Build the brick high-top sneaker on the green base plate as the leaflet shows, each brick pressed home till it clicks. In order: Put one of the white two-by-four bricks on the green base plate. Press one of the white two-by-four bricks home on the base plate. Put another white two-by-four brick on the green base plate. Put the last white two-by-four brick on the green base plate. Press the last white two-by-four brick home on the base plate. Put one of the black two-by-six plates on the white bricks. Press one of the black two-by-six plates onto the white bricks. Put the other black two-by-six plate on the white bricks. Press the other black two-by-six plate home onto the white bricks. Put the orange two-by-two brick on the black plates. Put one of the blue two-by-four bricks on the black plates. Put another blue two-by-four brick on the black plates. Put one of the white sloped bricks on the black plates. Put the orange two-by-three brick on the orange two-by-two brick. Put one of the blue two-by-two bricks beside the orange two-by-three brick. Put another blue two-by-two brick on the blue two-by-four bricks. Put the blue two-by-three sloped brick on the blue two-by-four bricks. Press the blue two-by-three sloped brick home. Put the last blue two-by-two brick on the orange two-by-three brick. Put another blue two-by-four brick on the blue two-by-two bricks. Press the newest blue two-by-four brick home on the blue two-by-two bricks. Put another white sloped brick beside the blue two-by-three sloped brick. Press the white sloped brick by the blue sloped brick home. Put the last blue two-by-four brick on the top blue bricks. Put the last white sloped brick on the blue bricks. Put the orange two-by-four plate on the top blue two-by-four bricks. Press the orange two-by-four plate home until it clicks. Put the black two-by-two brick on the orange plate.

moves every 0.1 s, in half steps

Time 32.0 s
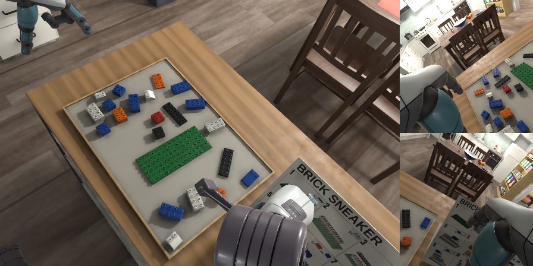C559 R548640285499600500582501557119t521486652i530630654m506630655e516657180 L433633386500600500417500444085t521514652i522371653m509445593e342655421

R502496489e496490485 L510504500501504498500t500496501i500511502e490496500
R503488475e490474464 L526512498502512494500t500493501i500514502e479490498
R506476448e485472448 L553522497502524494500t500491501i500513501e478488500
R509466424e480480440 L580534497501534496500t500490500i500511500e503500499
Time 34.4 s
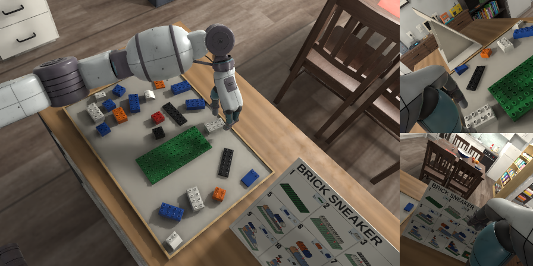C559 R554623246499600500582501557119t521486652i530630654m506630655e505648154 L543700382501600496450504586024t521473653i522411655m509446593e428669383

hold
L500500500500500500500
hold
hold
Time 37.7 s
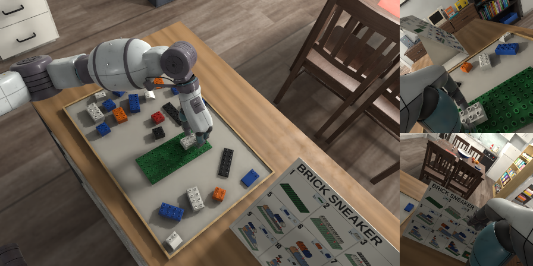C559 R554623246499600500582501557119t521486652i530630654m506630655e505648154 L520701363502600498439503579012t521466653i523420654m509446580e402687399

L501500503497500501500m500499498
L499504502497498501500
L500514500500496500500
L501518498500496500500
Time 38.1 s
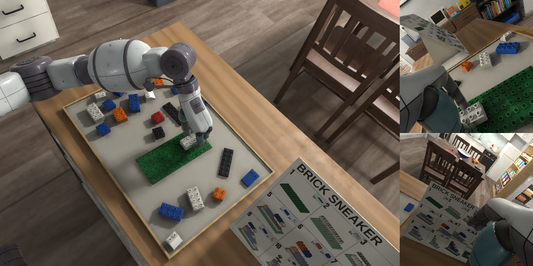C559 R553623246499600500582501557119t521486652i530630654m506630655e505648154 L520703363502600498437503578012t521466653i523420654m509445579e401687399

hold
L500506500500498500500
hold
hold
L500500500t504475492i504524492m500499500
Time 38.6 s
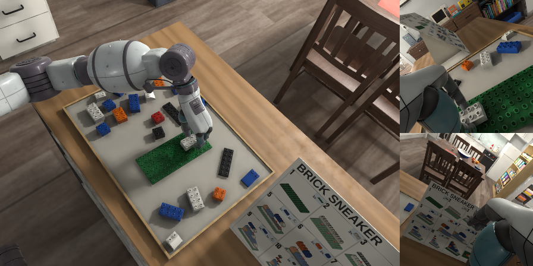C559 R553623246499600500582501557119t521486652i530630654m506630655e505648154 L520703363502600498436503577012t521465653i523420654m509445579e401688399

L500496500
L503496499
L504498501
L502502501
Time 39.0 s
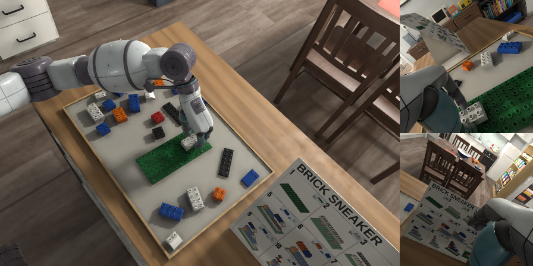C559 R554623246499600500582501557119t521486652i530630654m506630655e505648154 L520703363502600497436503577013t522465653i523420654m509444579e402688398

L502506501
L502506501500498500500
L501504498500496500500
L500504500500502500500
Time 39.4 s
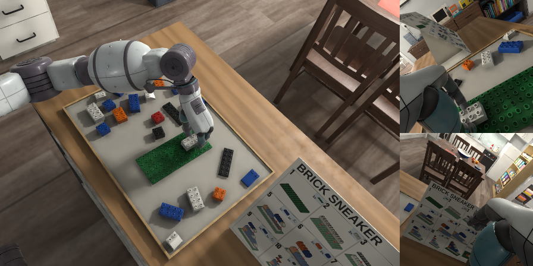C559 R553623246499600500582501557119t521486652i530630654m506630655e505648154 L520703363502600497435503576013t521465653i523420654m509444579e401688398

L499506502500508500500
L499512502500504500500
L500518500500498500500
L499522502
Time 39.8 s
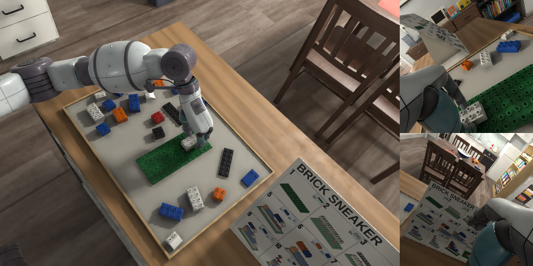C559 R553623246499600500582501557119t521486652i530630654m506630655e505648154 L520704363503600497437504578012t522465652i523420654m509444579e402688398

L499528502
L500528500
L504530498t503476493
L503530499
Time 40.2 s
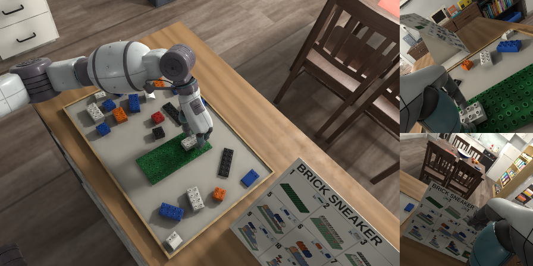C559 R553623246499600500582501557119t521486652i530630654m506630655e505648154 L520704363503600498437504577012t521465652i523420654m509444579e401689398

hold
hold
L502522501t502482495i503519494
L500516500499500502500t501494499i501506499
L500512500t500501500i500499500
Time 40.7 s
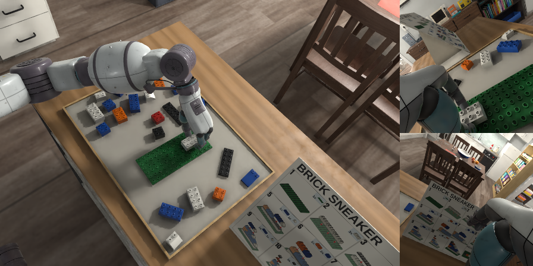C559 R553623246499600500582501557119t521486652i530630654m506630655e505648154 L520704363502600498436503577014t521466652i523419654m509444579e402689398

L500508500
L500504500t500501500i500499500
L502496501
L502474501t500503500i499498500
L503454495t500503500i499497500e509472504
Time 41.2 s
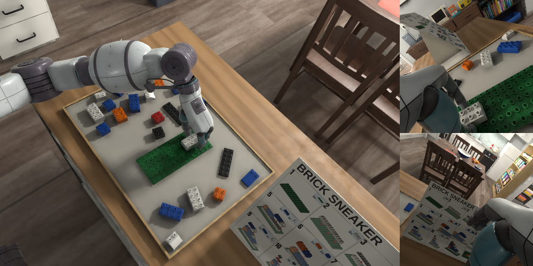C559 R554623246499600500582501557119t521486652i530630654m506630655e505648154 L520702364502600497437503577017t521468652i523417655m509444579e402688398

L515462474
L528488459m500501506
L523508467t501501501i500499500m500502509
L510512490i500499500m500502509
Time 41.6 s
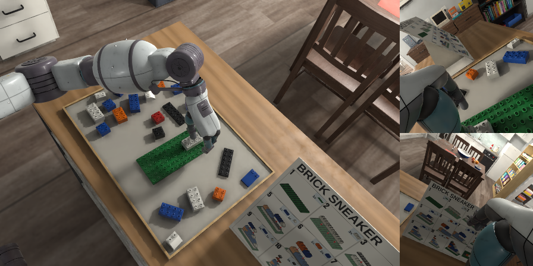C559 R554623246499600500582501557119t521486652i530630654m506630655e505648154 L524698357502600498437503577020t521470653i522414655m509446584e407685396

L500514500m500500504
L499516502m500500503
L499518502t500501500m500500503
L500524500m500500503
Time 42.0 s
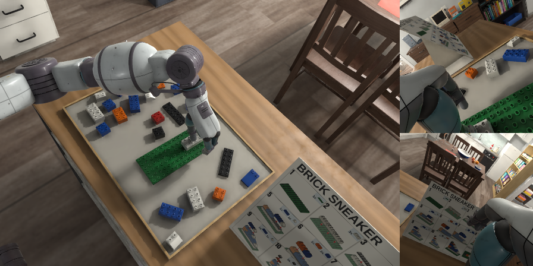C559 R553622246499600500582501557119t521486652i530630654m506630655e505648154 L524699357502600498437503577019t521469653i522413655m509447590e407685396

L500530500t501503500m500499502
L502534501t501503501
L503536499m500499501
L504540498
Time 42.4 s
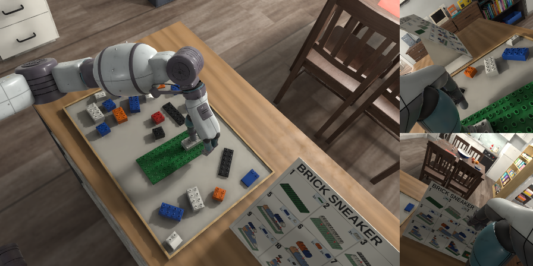C559 R553622246499600500582501557119t521486652i530630654m506630655e505648154 L524700357502600499437502577020t520470652i522413655m509446592e407686395

L502540501t502504501
L498540506
L499540504t503504502
L503538499
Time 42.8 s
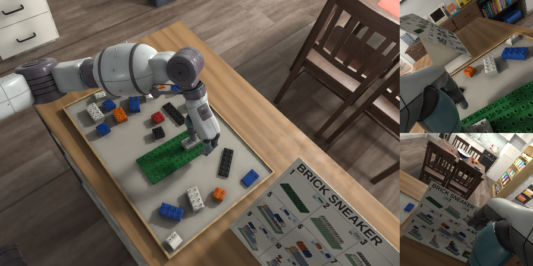C559 R553623246499600500582501557119t521486652i530630654m506630655e505648154 L524700357501600500437501577019t520469652i522413655m509445592e407686395

L503528499
L502516501t504505502
L501502503t504505502
L499488504t504507501i500498500
